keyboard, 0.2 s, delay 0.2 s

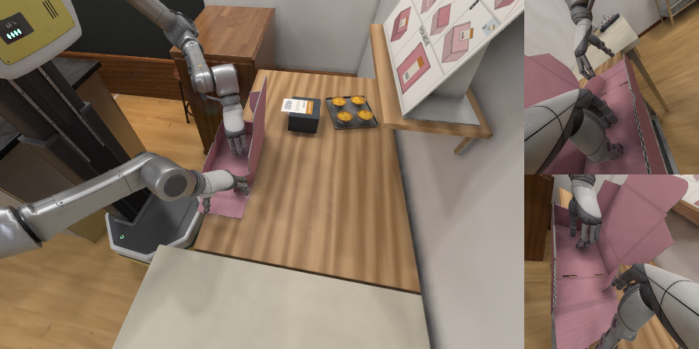R -132 611 359, 0 100 0, 82 0 57, 104, tips 9 -10 133, 24 112 135, 7 113 135, -12 113 132. L -110 639 590, 9 100 0, -17 1 98, 37, tips 14 -24 134, 25 -77 135, 6 -77 135, -11 -78 131. Base. Camera 1478, -2 81 58, 100 3 0

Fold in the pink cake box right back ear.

R> d3 f1 w33 e2 L> z3
